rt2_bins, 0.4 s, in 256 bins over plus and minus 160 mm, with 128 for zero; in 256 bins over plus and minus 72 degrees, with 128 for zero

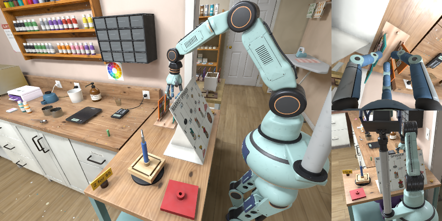R 529 -118 200, 8 0 -100, 100 -5 8, 23, tips 0 -20 146, 17 10 146, -17 10 146. Base. Camera 239 721 603, 33 -81 -49, -93 -35 -5

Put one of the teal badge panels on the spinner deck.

0 125 110 123 129 131 130 213 128 128 128 128 128 128 128 128 128 128 128 128
